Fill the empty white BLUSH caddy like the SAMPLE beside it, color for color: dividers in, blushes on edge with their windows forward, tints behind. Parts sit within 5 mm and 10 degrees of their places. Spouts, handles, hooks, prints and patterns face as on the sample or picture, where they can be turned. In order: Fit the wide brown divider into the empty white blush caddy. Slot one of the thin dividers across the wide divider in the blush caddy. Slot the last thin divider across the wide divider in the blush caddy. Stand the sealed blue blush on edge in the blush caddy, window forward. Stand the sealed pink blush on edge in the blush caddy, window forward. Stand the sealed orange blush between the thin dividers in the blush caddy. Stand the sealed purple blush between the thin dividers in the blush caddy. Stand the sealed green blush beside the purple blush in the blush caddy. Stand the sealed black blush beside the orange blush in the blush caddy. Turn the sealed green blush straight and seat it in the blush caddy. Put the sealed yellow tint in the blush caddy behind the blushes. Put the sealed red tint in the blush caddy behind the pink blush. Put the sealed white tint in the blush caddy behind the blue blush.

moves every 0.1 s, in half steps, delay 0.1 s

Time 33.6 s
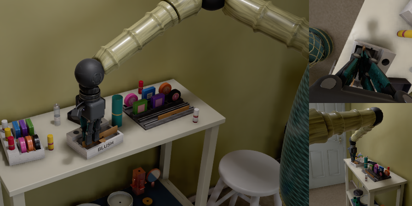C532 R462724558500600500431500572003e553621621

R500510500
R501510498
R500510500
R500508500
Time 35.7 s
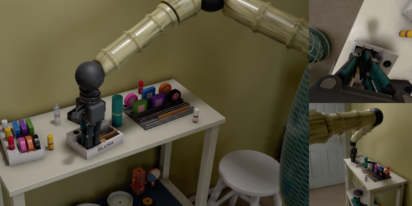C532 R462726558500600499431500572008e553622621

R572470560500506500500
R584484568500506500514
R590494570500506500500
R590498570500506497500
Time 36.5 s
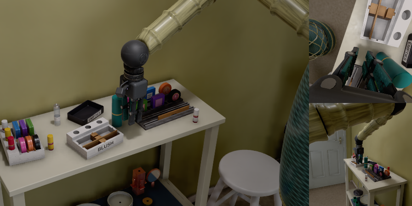C532 R494719583499600500436500577022e584609649

R588504569498506499500
R583504567500506497500
R571508556
R555510543501502498500e560510531
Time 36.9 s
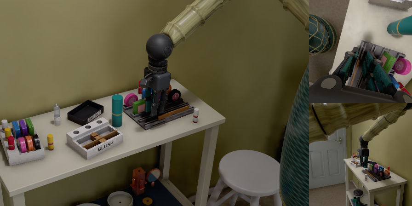C532 R513719598499600499440500580022e604608661

R537514527
R521514516
R508508507
R502504501
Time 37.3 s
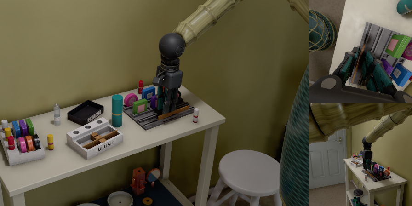C532 R524721606499600499441500581022e613610666

R500500500
hold
hold
hold
R498508499500502500490
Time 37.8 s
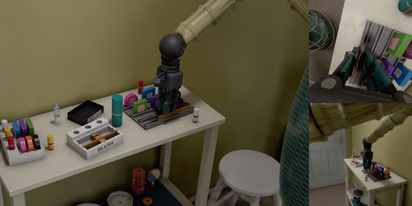C532 R524722607500600500441500581022e613610666

R496518499
R496526499
R498528499
R500524500
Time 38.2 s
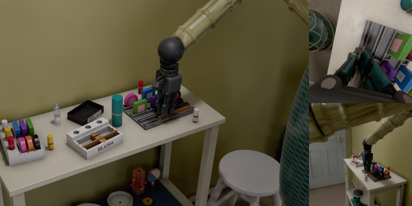C532 R523726607500600500442500581012e612611666

R500516500
hold
hold
R500500497500500500488
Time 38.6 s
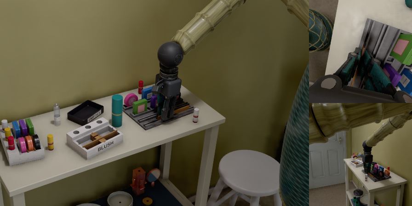C532 R523729607500600500442500581012e610613666

hold
R500500500
hold
hold
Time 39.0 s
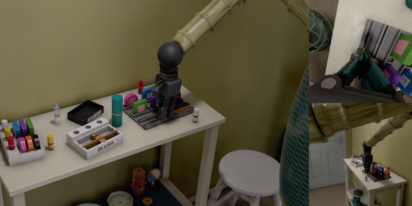C532 R523730607500600500442500581003e610613666

hold
R500486500
R497470497
R481454486500498500500
R463450473
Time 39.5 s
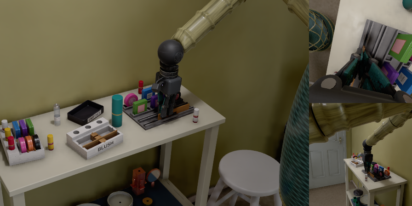C532 R523727607500600499442500581003e611612665

R439456457500496500500
R422468446500494500500
R418484442500494500500
R415494439502496501500
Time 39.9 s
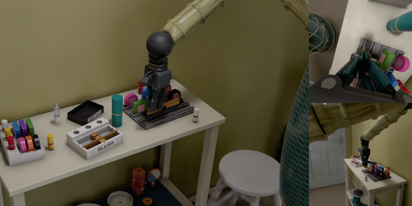C532 R511717599500600499439501579003e601607659

R415498439502494501500
R414500441499494502500
R414500441499494502500
R415500442499494502500
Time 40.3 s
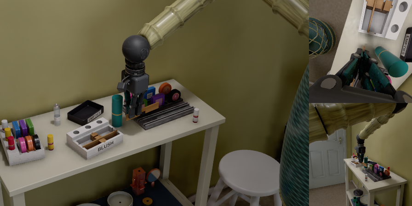C532 R495716587500600500436500577003e582609647

R416500441500494503500
R418502442500494503500
R424504447
R430506452502496501500
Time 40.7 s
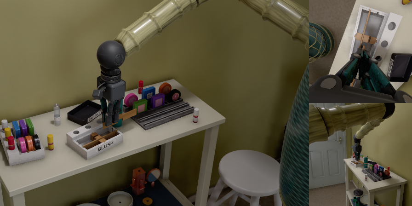C532 R474716573500600499432501574003e566613634

R442508460
R454510468
R469512478499498502500
R481514486
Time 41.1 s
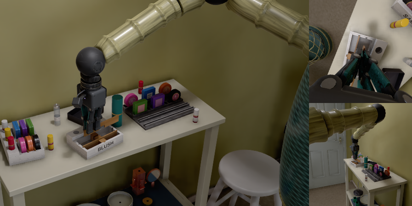C532 R461718564500600500431500573003e556618623

R488512495
R494508498
hold
R501502498
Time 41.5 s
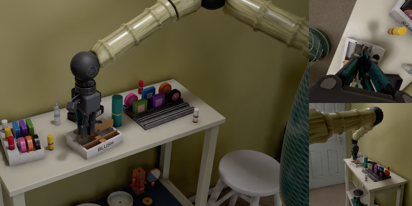C532 R458720562500600499431500572003e554621621

hold
hold
R500506500
R500512500
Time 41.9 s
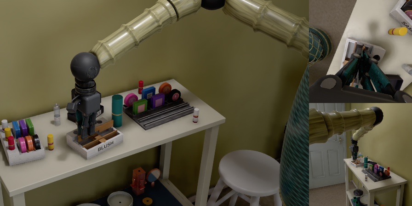C532 R458721562500600499431500572003e554621621

R501512498
R501508498
R500504500
R500504500
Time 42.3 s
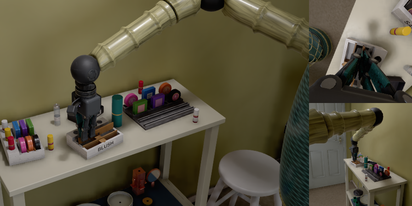C532 R458723562500600499431500572003e553622621

hold
hold
hold
R500504500
R500510500
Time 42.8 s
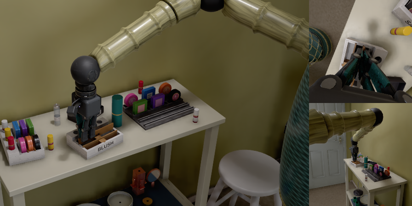C532 R458724562500600499431500572003e553622621

R500512500
R500510500
R501510498
R501510498
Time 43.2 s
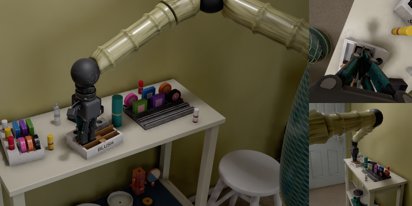C532 R458726562500600499431500572003e553624621

R500510500
R500508500
hold
hold
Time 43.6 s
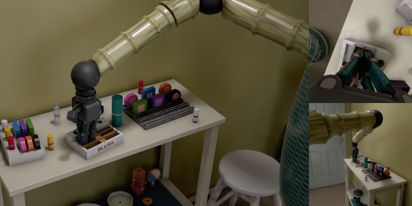C532 R458728562500600499431500572003e552625620

hold
hold
hold
R499502502
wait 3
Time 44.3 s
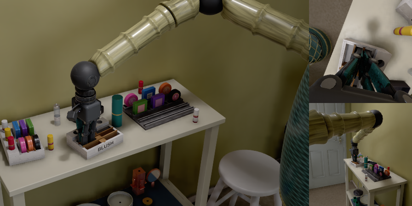C532 R458728562500600499431500572003e552625620

R500502500500500500510
R500502500500500500503
hold
hold
hold
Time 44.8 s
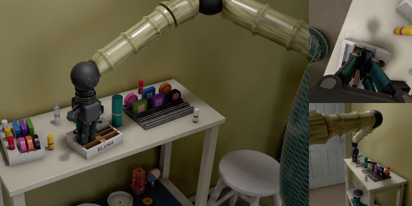C532 R458729562500600500431500572009e552625620

hold
hold
hold
hold
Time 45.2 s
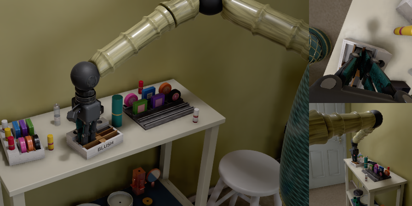C532 R458729562500600499431500572008e552625620

R501484498
R502466501
R505444507500496500500
R511426515500490500500
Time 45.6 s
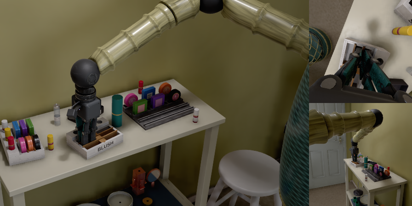C532 R458725562500600500431500572008e553623621

R521418534500476500500
R532420554500464500540
R543432569500458500540
R550450580500456500540
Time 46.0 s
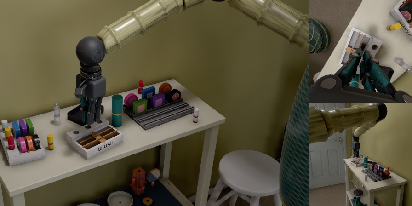C532 R463709569499600500420500559010e561614628

R554470587500454497533
R556484591500452497500
R555494593500452500500
R556498594500454500500
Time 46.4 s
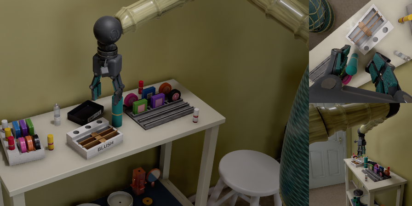C532 R474701588499600500404500528062e576612643

R558500592500454497500
R558500592501454498500
R556500591501454498500
R556500591501454498500
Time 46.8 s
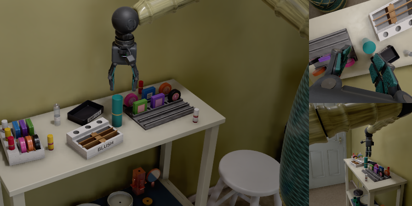C532 R485701606499600499400499497062e593614657

R556508591501454498500
R554516590500454500500
R550530580498458499500
R543540569501466498500
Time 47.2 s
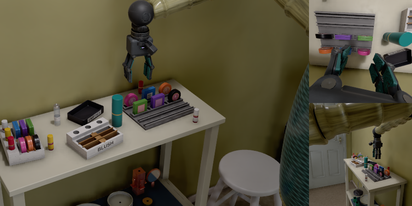C532 R499702628499600500409499459062e609618667

R530546550501476498500
R521548531501486498500e519534514
R511540515e509524508
R503526505
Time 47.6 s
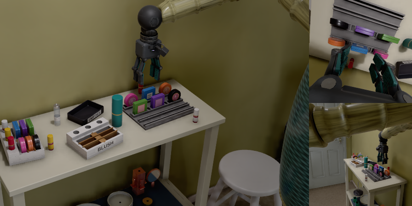C532 R505711639500600499418500443062e617625671

R500510500500500500500
hold
hold
R500500500
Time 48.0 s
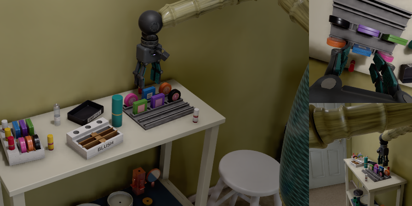C532 R506716641500600500419500442062e618626672

R500502500
R499510502
R496518505500498500500
R497528503
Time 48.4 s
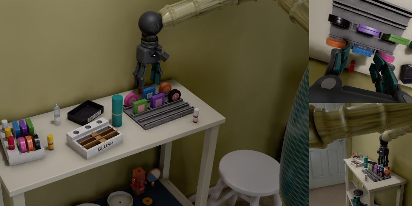C532 R506717641500600500419500442062e617627672

R497534500
R498528499
R500518497
R501508498
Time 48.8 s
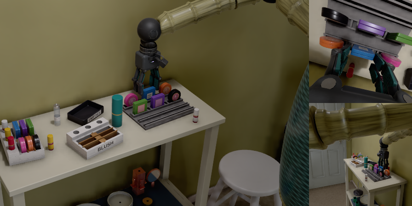C532 R506723642500600500419500441062e616629672

hold
hold
R498498499500500500489
hold
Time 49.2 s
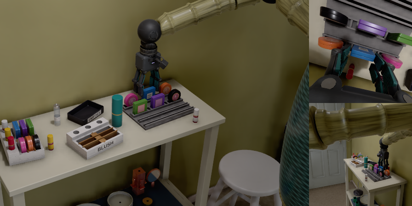C532 R506724642500600500419500441062e616630672

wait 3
R500500500500500500497
hold
hold
R501486498
R500468497502502501500
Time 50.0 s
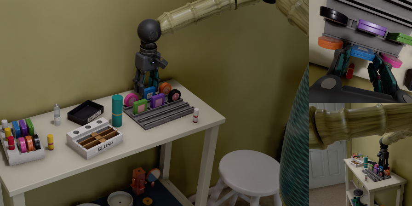C532 R506724642500600499419500441053e616630672

R499448486502512501500
R500436473500524500500
R499436459500546500500
R499446446500566500500
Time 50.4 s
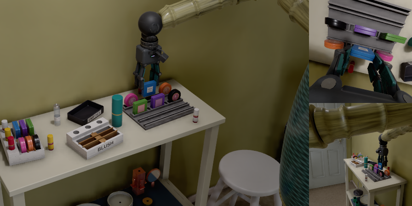C532 R506716640499600500416499446053e617625671

R497460436498574499500e481470486
R495470432498576499500e476474485
R495480429500578500500e473472482
R495486429500578500500e469472478
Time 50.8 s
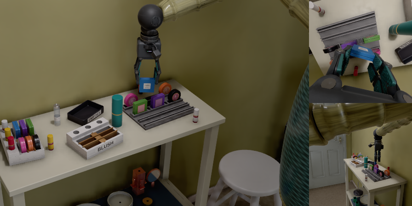C532 R505705626500600499400500499053e614617668

R494492428500578500500e463476476
R491498428500578500500
R488500429500578500500
R485500429500578500500
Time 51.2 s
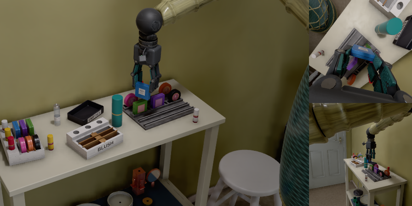C532 R504703610500600500417500555053e606611663

R479498429500580500500
R475500431499580502500
R470500434499578502500
R463498439500578500500
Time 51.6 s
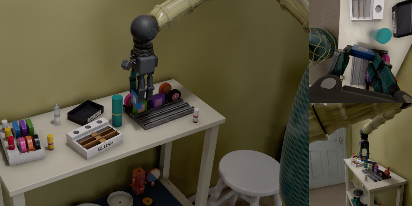C532 R500703595500600500462500593053e595605655

R454498444500578500500
R448500450500578500500
R443500456499578502500
R439502463499576502500
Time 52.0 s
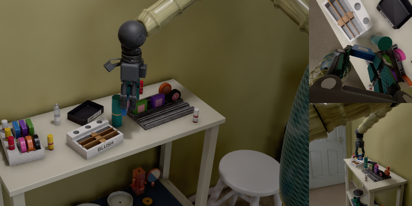C532 R490703583500600500521500598053e583600643

R438512470502566501500
R442524476502554501500
R456538483499536502500
R474546490499520502500
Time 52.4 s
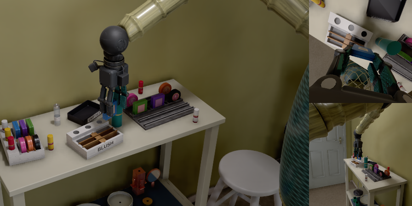C532 R477706576500600500565500576053e571600632

R489540498
R496526499502502501500
R500512500
hold
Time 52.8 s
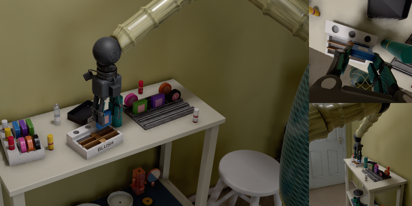C532 R473714575500600500572500569053e566604629

hold
hold
R501506498
R500512497
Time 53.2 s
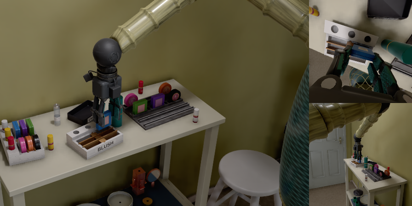C532 R473715575500600500572500569053e566604629

R500514497
R498510499
R500512500
R500516500
